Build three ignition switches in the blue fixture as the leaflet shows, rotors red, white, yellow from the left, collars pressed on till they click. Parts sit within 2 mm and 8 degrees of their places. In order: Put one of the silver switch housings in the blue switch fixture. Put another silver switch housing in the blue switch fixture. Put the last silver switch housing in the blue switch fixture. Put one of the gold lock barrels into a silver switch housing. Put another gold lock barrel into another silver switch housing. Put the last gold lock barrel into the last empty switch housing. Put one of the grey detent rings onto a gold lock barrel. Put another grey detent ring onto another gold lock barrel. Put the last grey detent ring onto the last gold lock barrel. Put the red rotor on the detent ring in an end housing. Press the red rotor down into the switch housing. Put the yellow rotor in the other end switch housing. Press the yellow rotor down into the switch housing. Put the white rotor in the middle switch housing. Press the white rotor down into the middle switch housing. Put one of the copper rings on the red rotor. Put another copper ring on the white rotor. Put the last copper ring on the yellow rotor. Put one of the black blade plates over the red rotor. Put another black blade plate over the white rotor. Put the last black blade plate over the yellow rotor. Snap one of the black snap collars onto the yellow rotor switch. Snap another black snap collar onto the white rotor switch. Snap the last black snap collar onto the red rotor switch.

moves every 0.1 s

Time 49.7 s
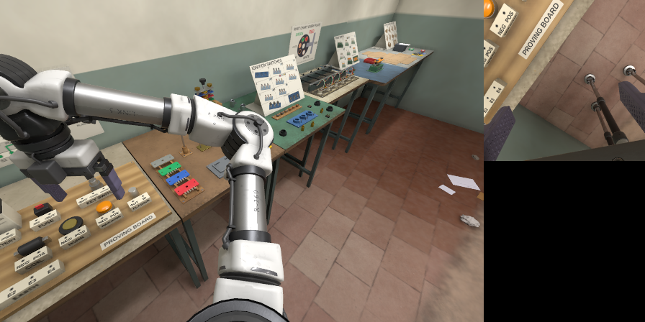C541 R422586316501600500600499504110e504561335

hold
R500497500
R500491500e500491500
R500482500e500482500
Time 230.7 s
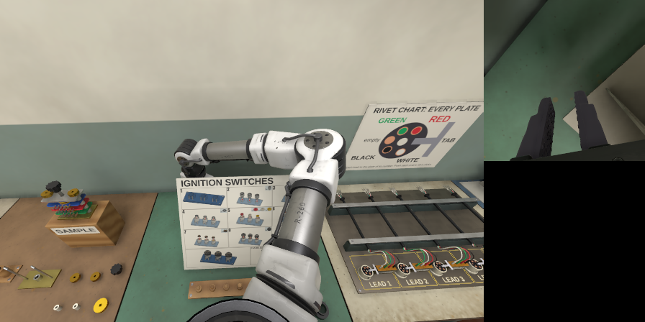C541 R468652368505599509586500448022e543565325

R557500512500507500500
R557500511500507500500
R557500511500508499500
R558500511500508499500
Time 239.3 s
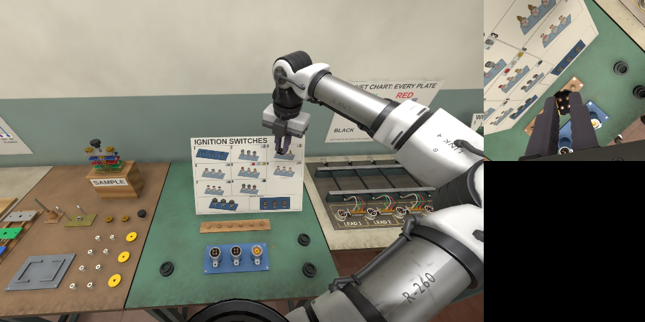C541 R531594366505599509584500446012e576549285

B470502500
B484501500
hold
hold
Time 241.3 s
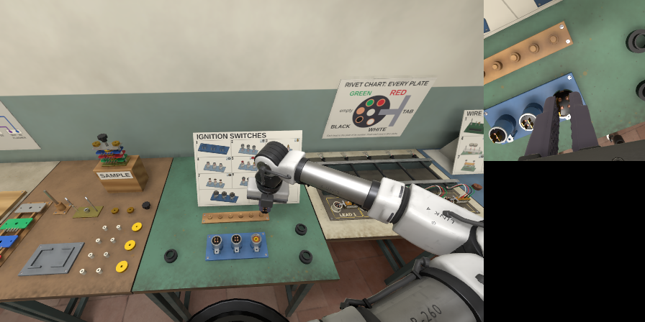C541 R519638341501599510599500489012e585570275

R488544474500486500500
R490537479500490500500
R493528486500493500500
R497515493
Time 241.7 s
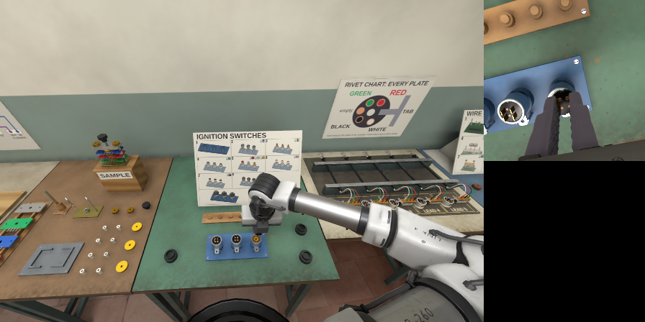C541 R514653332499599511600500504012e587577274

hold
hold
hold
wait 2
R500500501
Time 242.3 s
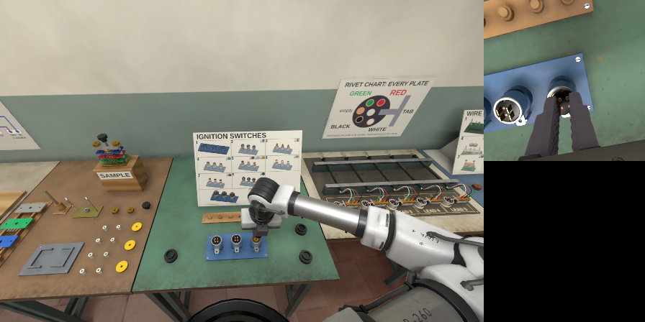C541 R514654332499599510600500505012e587577274

hold
R500500501
hold
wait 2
R497502497500501500500
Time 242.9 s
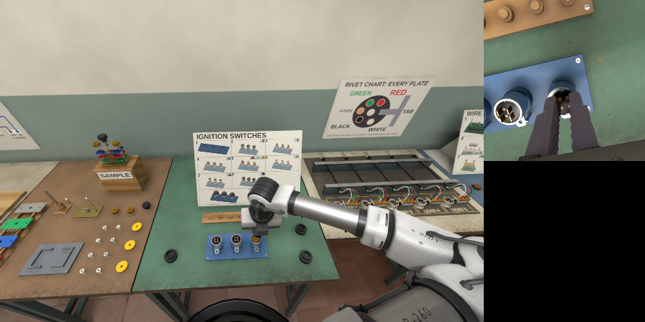C541 R514654332499599510600500505012e587577274

R495505494500502500500
R496508495
R498509498
R500508500
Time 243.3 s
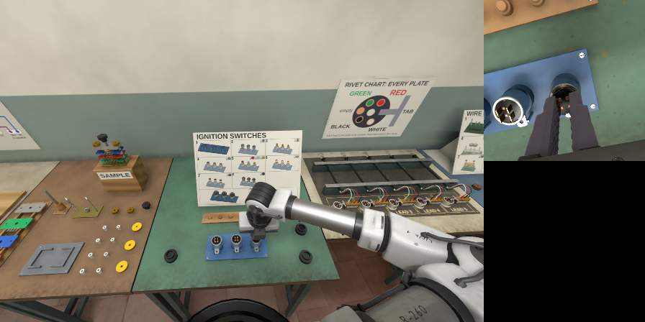C541 R512657330499599510600500503012e586579275

R500507500
R501506500
R500504500
R500502500
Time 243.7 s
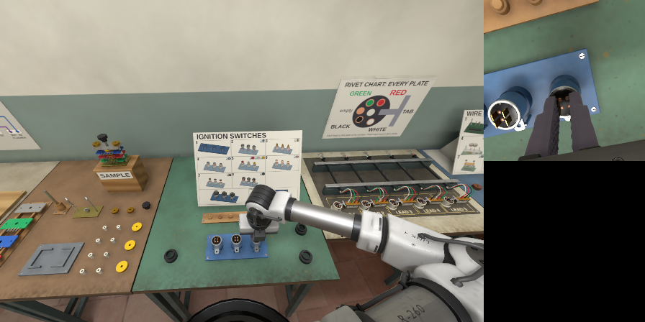C541 R513659330499599510600500503012e586580275

hold
hold
R500500500500500500510
hold
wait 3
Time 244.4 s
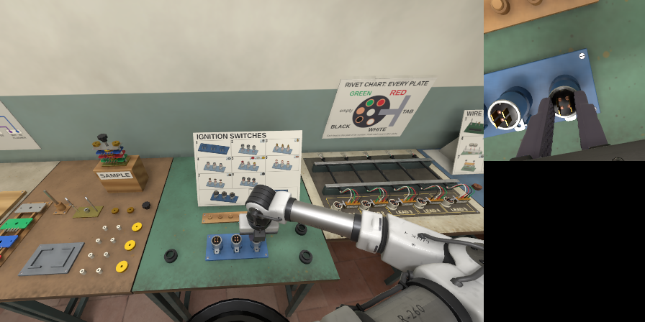C541 R513659330499599510600500503023e586580275

hold
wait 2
R500494500
R501488500e500495498
R506485502e501495494
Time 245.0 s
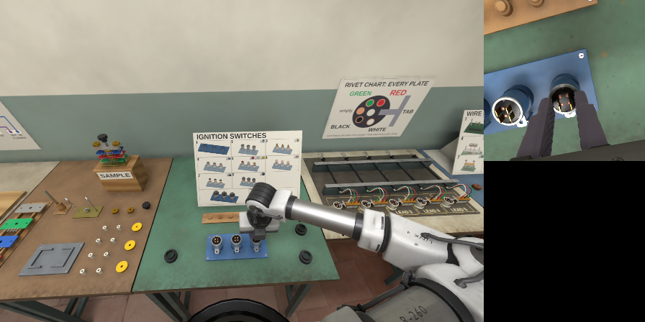C541 R513656330499599510600500503022e586579274

R514487505499500500513
R530493510497500500500
R544497515496499500500
R553500517496499500500
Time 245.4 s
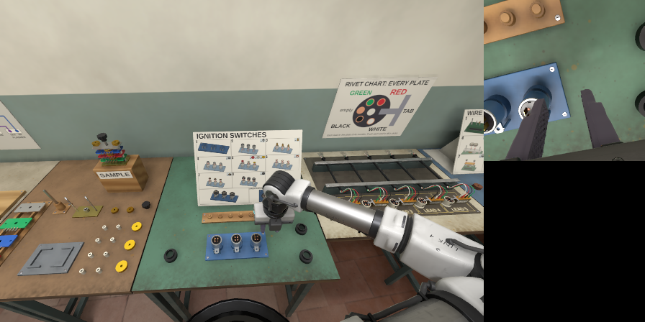C541 R526653335499600507600500504035e588575268

R556500518497499499500
R557500518496500499500
R556500517496500500500
R547499515497500500500
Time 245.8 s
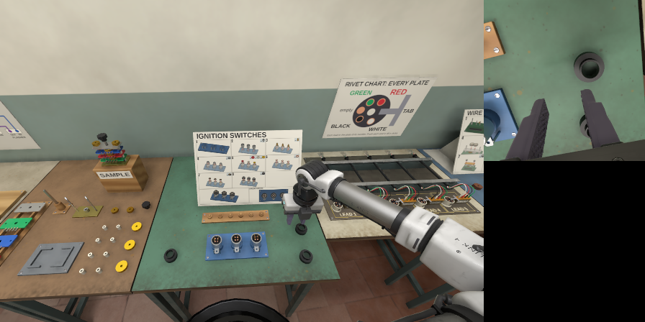C541 R549653342499600501600501504035e589574263

R535499511498499499500
R518500506
hold
R501500501
hold
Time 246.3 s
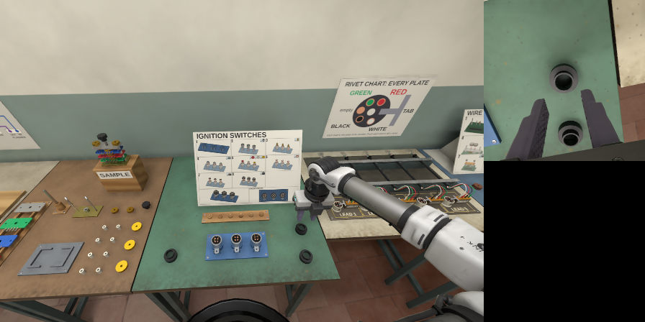C541 R556653344500600500600500505035e589573263

R500500500
R499506500
R500517500
R500526501e501517502
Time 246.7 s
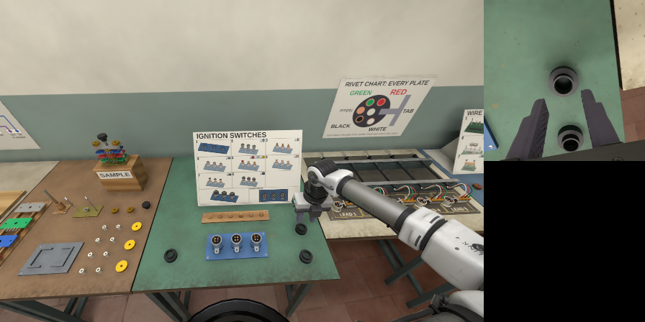C541 R556657344500600500600500505035e589575263

R500531501e501521503
R499529501
R499524500
R500515501
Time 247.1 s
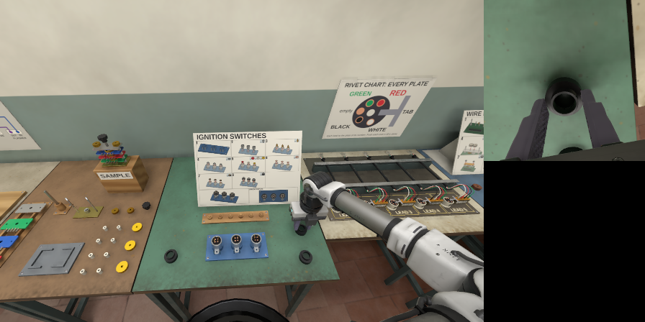C541 R555668345500600500600500505035e589583265

R501510500
R500506500
R500506500
R500506500500501500485
hold
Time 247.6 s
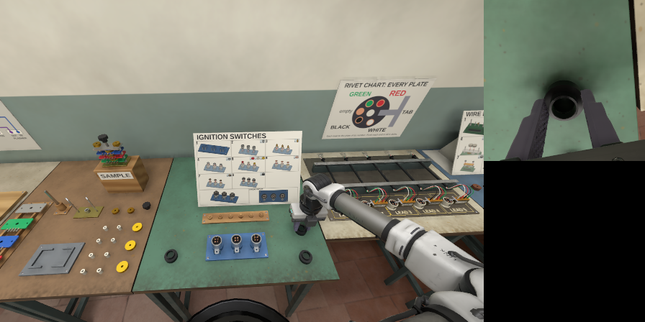C541 R556670345500600500600500505035e589584265

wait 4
R501506500500500500492
hold
hold
R500499500
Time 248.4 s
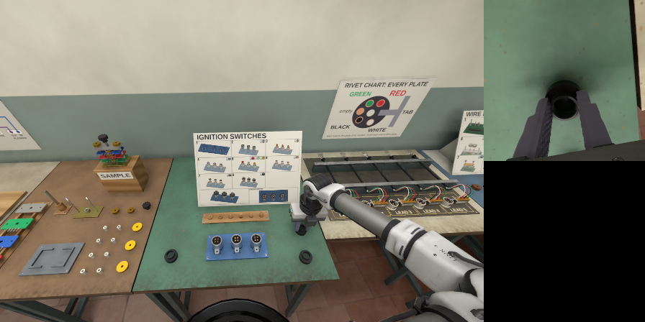C541 R555670345500600500600500505027e589584265

R500490500
R499478500
R496468498
R486463495
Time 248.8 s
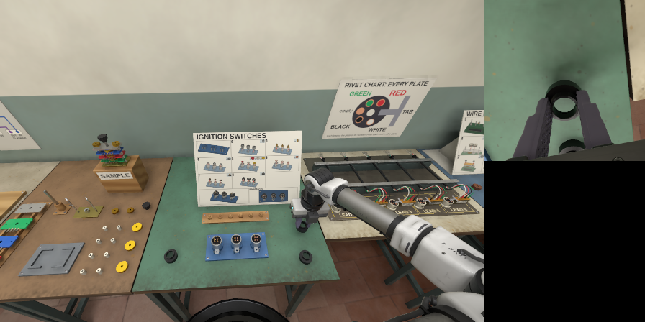C541 R555662345500600500600500505027e589580264

R474463493
R462473489
R453485487
R449494485e495499517
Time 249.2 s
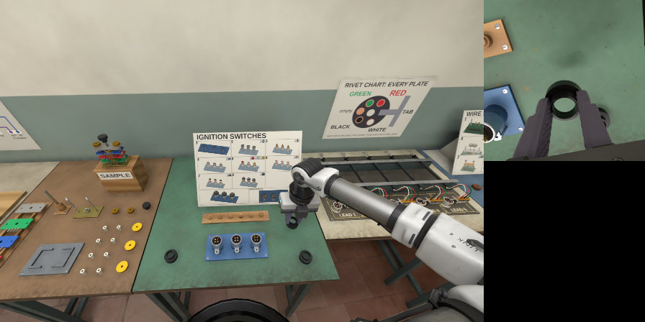C541 R541651341500600500600500505027e588573266

R448497486e495502520
R449499486
R451500486
R459500488
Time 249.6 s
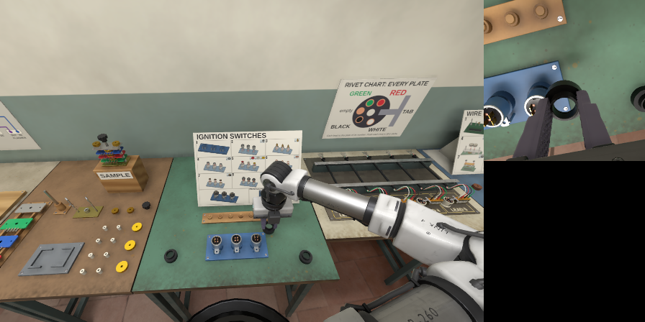C541 R521650335500600500600500505027e586573275

R470500491
R484500495
hold
hold
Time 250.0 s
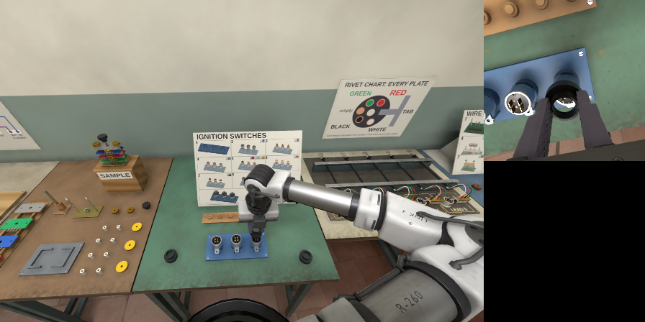C541 R512650332500600500600500505027e584573280

hold
R500509496
R501518493
R501522494
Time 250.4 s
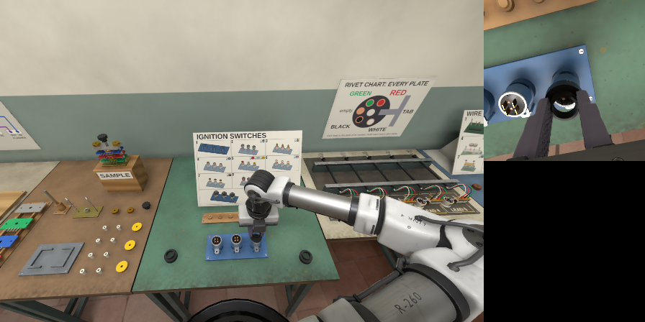C541 R513655330500600500600500505027e584574279

R501519498
R500515500
R500512500
R500511500
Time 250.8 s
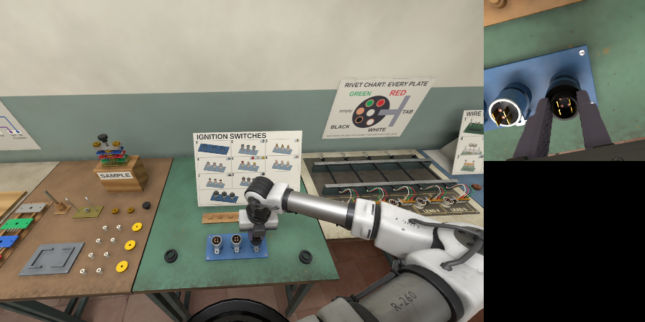C541 R513659331500600500600500505027e584577280

R500515500
hold
hold
R500510500e500507500
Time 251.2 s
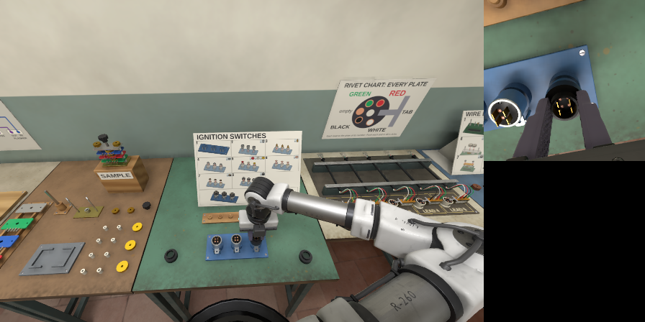C541 R513659331500600500600500505027e584578281

R500504500e500506499
R500499500
R500495500
R500494500
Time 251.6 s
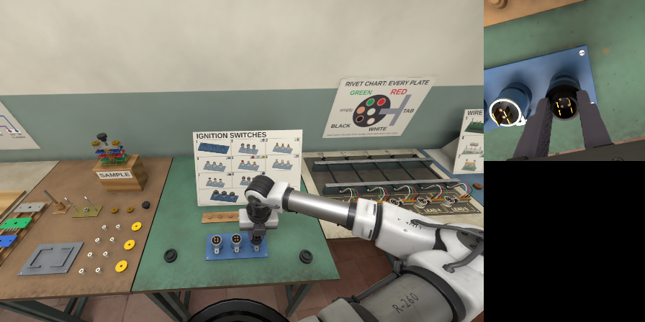C541 R513658330500600500600500505027e585577279

hold
hold
hold
R500502500
R500503500
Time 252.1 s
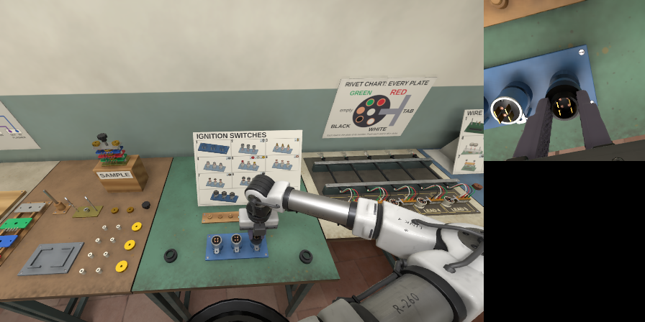C541 R513657330500600500600500505027e585577279

R500503500
R500502500500500500510
hold
hold
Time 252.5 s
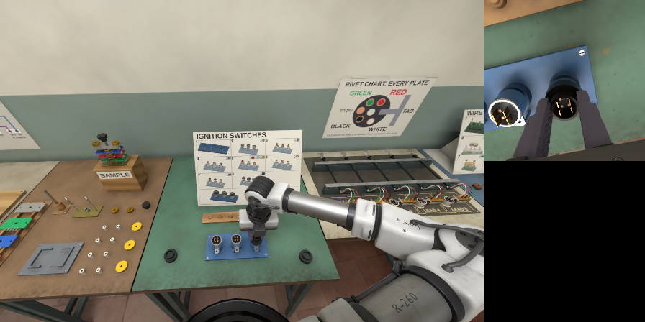C541 R513658330500600500600500505027e585577279

hold
hold
hold
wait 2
R500495500
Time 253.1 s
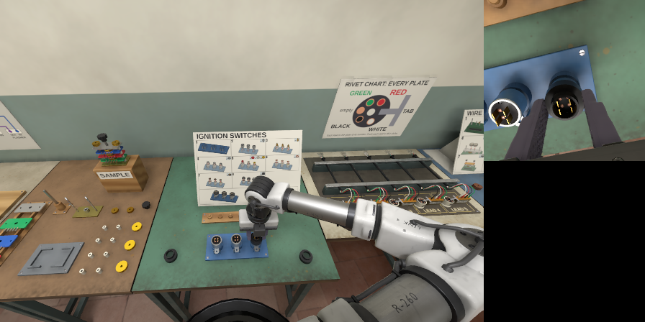C541 R513658330500600500600500505037e585577279

R500489499
R506485498
R514487496
R529492493
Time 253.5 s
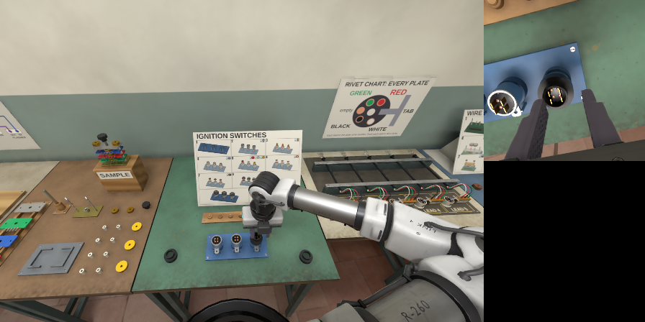C541 R516653329500600500600500505037e586574276

R543497489
R554499486
R558500485
R558500485
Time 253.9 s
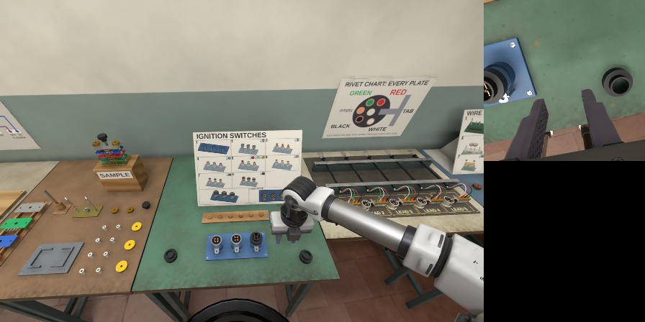C541 R538653324499600500600501505037e590571256

R556500486e501497454
R547500488e500498462
R536500491e498499476
R520501495e499499486
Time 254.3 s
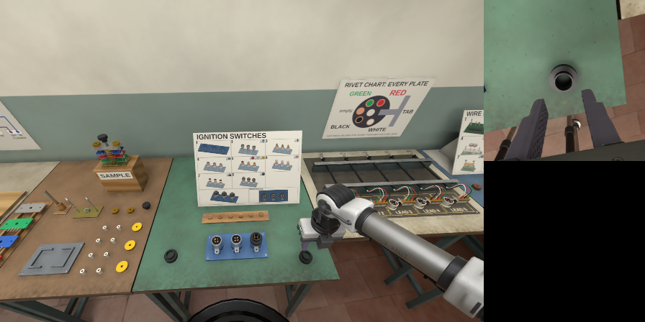C541 R555653319499600500600501505037e590570240

R507500498e499499497
Re500500500
hold
R500500500
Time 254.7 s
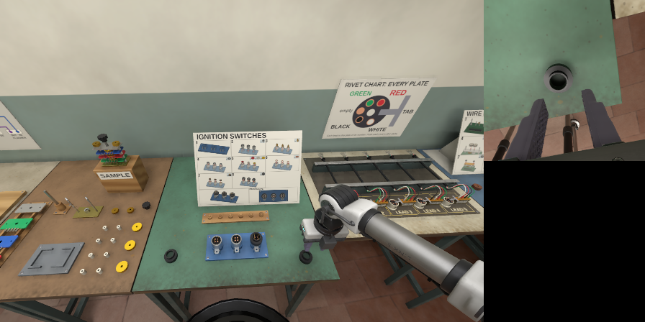C541 R556653319500600500600500505037e590570238

R499506501
R497517501
R495527502
R494532502
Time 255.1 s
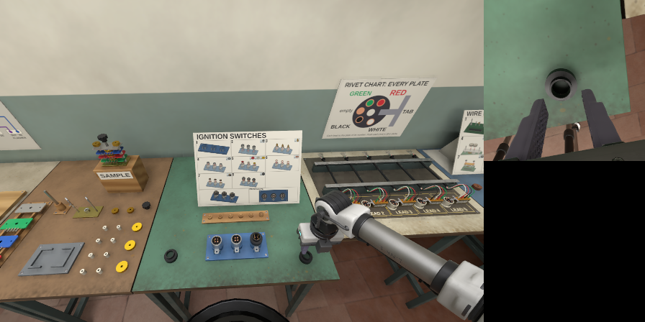C541 R554661320500600500600500505037e590573240

R496530501
R498524501
R500516501
R500510500
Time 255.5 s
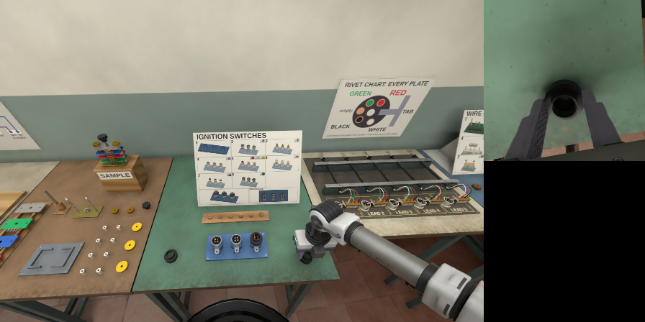C541 R554669320500600500600500505037e591579243

R500506500
R500506500
R500506500499500500484
hold
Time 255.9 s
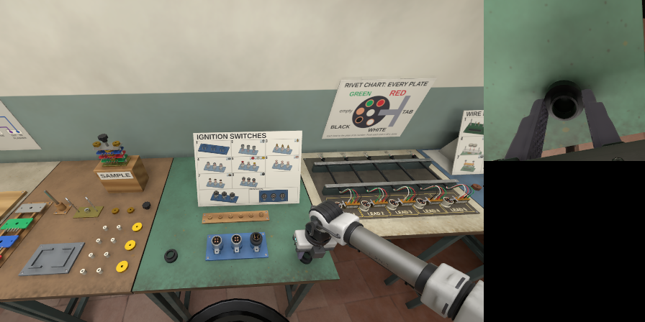C541 R554670320500600500600500505037e591579244

hold
hold
R498507499500500500500
hold
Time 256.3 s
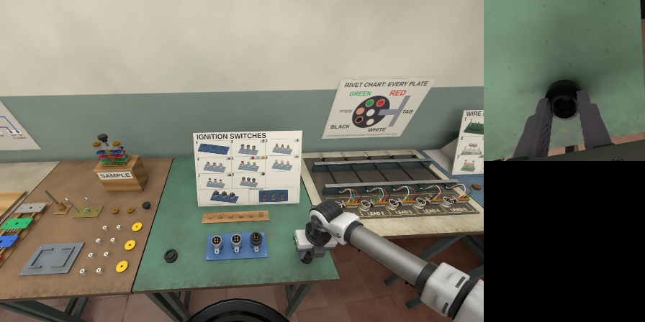C541 R554669320500600500600500505027e591579244

R498506499500500500492
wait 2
R498499499
R498490499e500497496
R498476500
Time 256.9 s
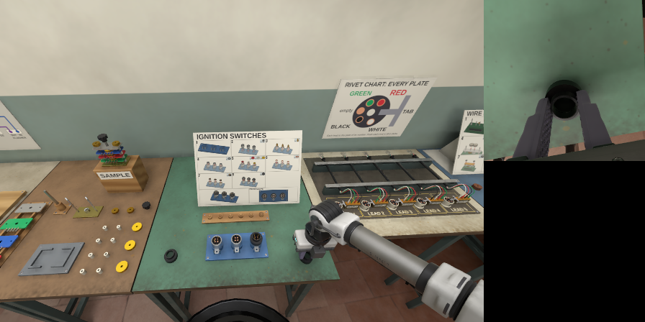C541 R553669320500600500600500505027e591579243

R495466501
R483462503
R470463506
R457474509
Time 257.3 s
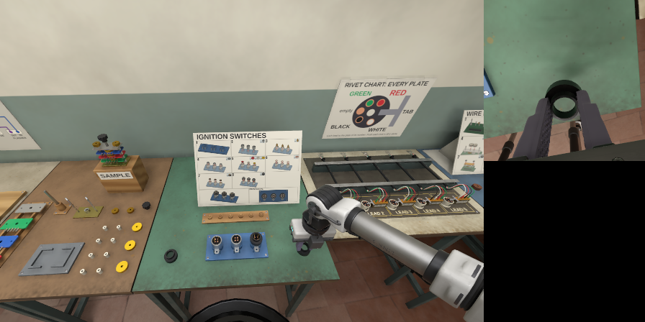C541 R549656321500600500600500505027e590571245

R450487510
R446496511e496504547
R445499511e494507550
R445500511e491508552
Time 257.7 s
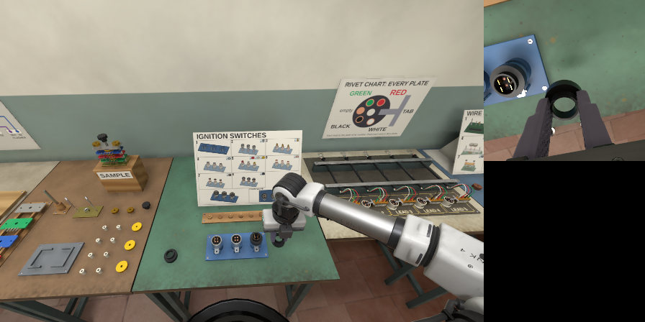C541 R526650325500600499600500505027e589571263

R445500511
R445500511
R447499511
R456500509
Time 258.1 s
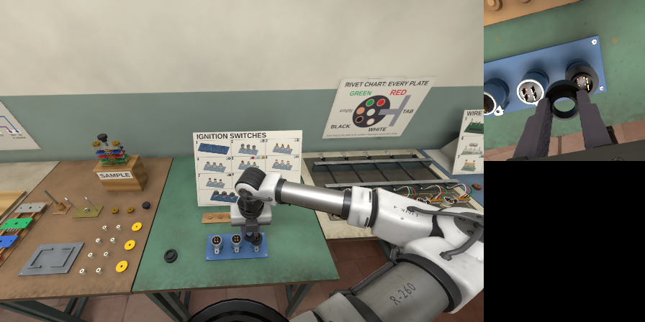C541 R505650330501600499600500505027e581573286

R468500506
R483500503
R494500501
hold
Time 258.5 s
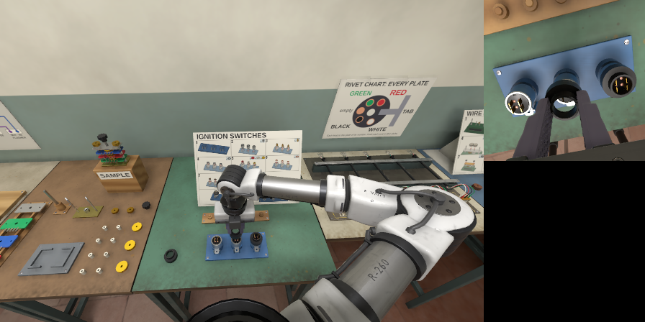C541 R496650331500600500600500505027e577573295

hold
R500500500
R500502499
R501509497
R502518495
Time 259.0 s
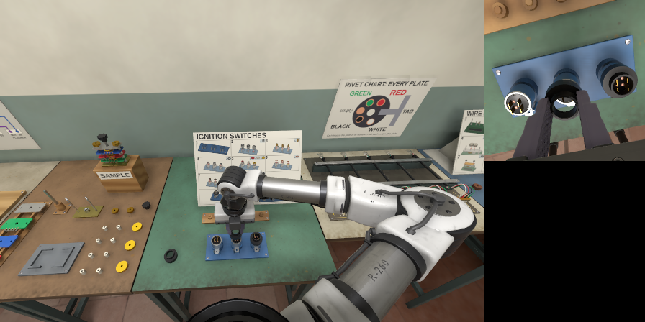C541 R496651331500600500600500505027e577574294

R501521496
R501519498e501513500
R500515500e500512501
R500512500
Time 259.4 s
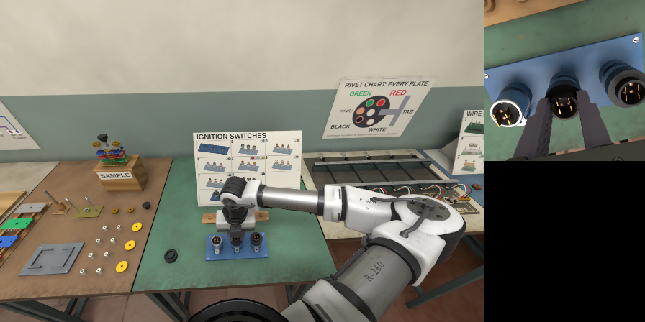C541 R496659330500600499600500505027e577579294

R500512500
R500515500
R501515500
hold
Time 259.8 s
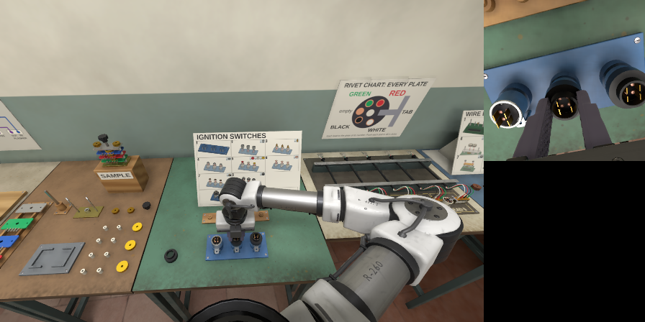C541 R496659330500600500600500505027e577579295

R501510500
R500505500
R500500500
R500496500
